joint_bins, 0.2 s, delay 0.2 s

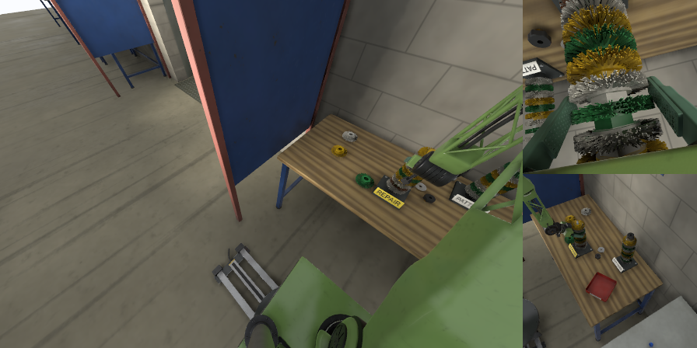R joints -6 35 134 11 -41 -3, 810 48 210, 78 -4 -63, 6 100 0, 95. Torso joints 629. Base. Camera -5 244 801, 44 40 -81, 67 -74 0

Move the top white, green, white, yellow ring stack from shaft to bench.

128 115 124 133 145 122 215 128 128 128 128
